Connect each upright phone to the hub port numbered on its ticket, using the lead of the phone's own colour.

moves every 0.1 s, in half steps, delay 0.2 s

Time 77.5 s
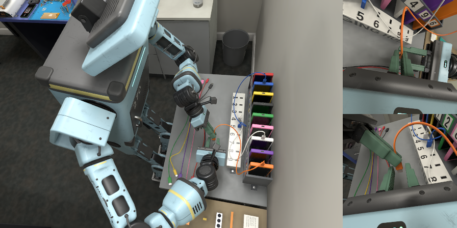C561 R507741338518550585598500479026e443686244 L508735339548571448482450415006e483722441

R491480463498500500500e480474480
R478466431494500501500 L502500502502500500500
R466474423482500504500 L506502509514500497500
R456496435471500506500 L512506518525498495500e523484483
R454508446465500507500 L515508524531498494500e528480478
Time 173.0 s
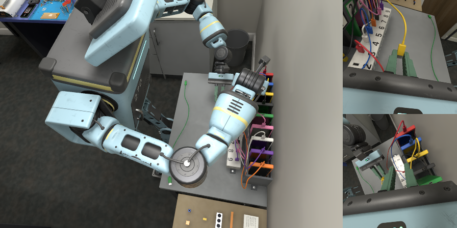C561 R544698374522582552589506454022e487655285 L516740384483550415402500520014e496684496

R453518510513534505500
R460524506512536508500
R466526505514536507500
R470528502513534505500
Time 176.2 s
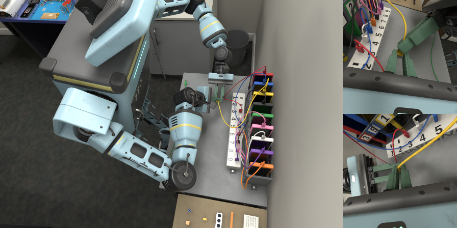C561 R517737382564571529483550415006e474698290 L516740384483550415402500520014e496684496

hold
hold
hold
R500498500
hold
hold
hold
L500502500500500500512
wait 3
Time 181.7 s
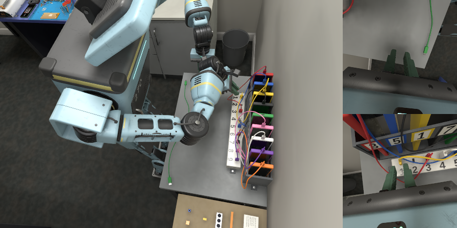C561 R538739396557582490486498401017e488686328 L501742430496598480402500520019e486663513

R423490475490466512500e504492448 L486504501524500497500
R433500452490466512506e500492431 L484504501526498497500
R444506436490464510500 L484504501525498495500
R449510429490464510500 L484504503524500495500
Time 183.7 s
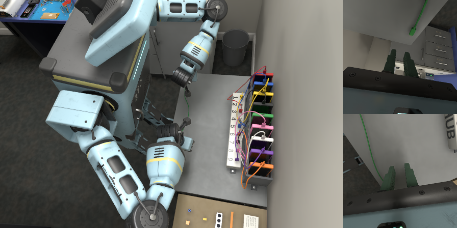C561 R476743328516598509593488464023e457664253 L482744432509574566401499516019e518672456

R457514419490466512500e407494462 L482500500524498497500e498500429
R453514420490466512500e400500467 L482500500524498497500e494510440
R449514419490466510500e397500474 L482510502522500496500e490516441
R448516425489468508500e403500483 L484522501520500496500e486518442
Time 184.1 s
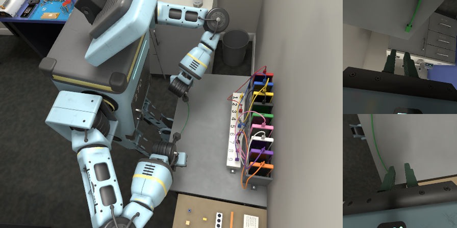C561 R466746311506600505599494490023e438660243 L479744432511560579401499514019e518671439

R457534449493476507500e442510493 L492538500512500498500e486524460
R474550475497486505500 L498544498e486528482
R490540492 L500532502500500502500e493522495
hold
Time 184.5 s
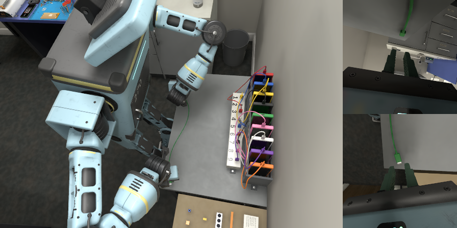C561 R456752297500600501600500510023e419661239 L476750432512550586401500514019e515675428

L500502500500500500500
hold
R500502500 L500502500
R504512501498496500500 L504512499500498500500
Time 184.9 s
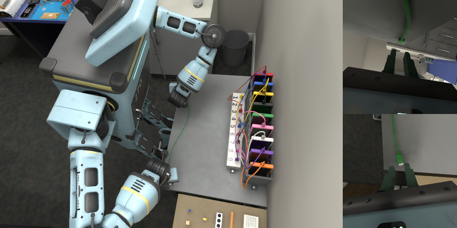C561 R455755297500600500599500511023e420662240 L476753433512550586401500514019e514678427

R507524503498494500500 L506522501
R505524503 L506522501500498500500
R500518502 L502518500
R500516500 L500516498
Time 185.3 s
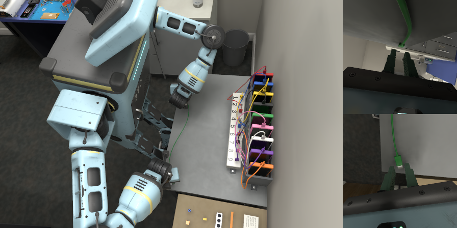C561 R456758297499600499599501514023e422664240 L477756433511550586401500513019e514680428

R500516500 L498516500
R500510500 L500510500
hold
hold
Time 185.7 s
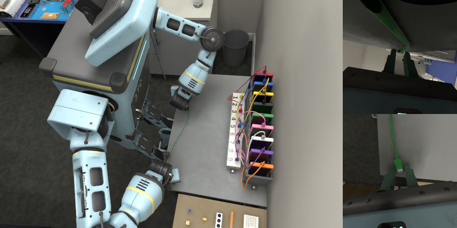C561 R456761297499600500599501514023e424665241 L477759433511550586401500513019e513682427

R500502500500500498477 L500502500498500500481
hold
R504502499
hold
R504502499500500500500
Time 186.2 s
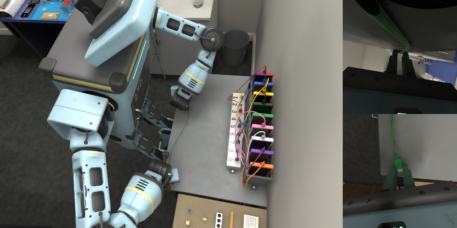C561 R455761297500600499599500514014e424665241 L477759433511550586401499513011e513682427

hold
hold
hold
R503472505504502499500 L500460492490500502500
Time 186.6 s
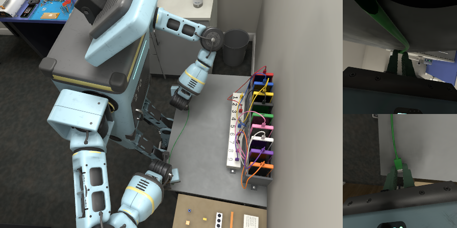C561 R455761297499600500599501514014e424665241 L477759433511550586401499513011e513682427

R504442511508502498500 L499416484480500502500
R504428511510502500500 L503398477474500503500
R507434513512504500500 L508404470475500505500
R518440517514504499500 L525416452471502506500
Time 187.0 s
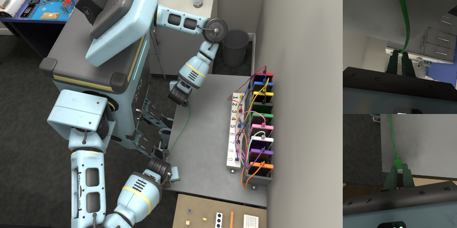C561 R456753299500600503599499513014e421663240 L477748430510559580401500513011e516675430

R529446525518504500500 L543430438467502507500e511416536
R532456538520506500500 L555446430465502507500
R529468551522508500500 L560456425464502505500
R533484554524508499500 L564460422464500505500
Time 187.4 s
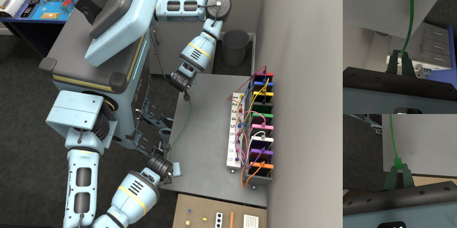C561 R462740305501599517600498508014e416658239 L485730417507578562401498515011e520653440

R541496553524506499500 L563460420462500506500
R545502552524506499500e550502506 L563460420462502506500
R547504552524508499500 L565460419462502506500
R549504551524508499500 L563460420462502506500
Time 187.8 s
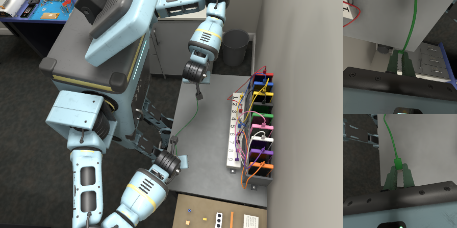C561 R470738316503594534600496503014e425659240 L499721399504592538401498516011e520646448

R549504551524506499500 L561458420462502506500e497488517
R549504549524506499500 L561456420462502506500e498490511
R549504549524508499500 L564456422464500505500e499500506
R547504550524508499500 L566460423464500505500e500508502
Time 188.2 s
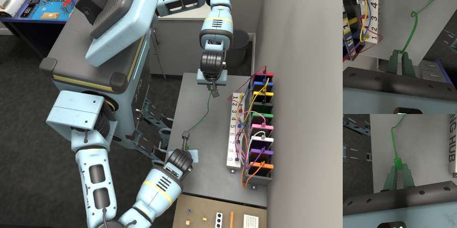C561 R480739326505587548600496497014e434661242 L511713384500599514402498517011e520644451

R549502549524506497500 L569460427462502506500e500512502
R549504549524506497500 L573466436462502506500e500518502
R549502549524508499500 L581470445462500506500e500524502
R549502549524508499500 L591476455462500506500e502528502
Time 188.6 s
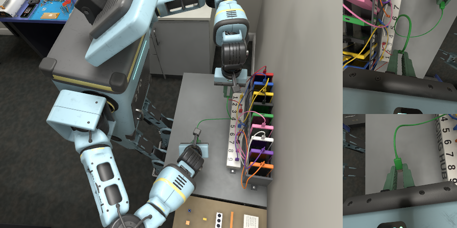C561 R490740337508577563600496491014e443665245 L526704368496599487402498519011e520645451

R549502549524508499500 L597484466464502505500e502534500
R548502547524508499500 L597500474466502505500e502540491
R548500547524508497500 L587512476470500504500
R548502547524506497500 L557542478482500502500
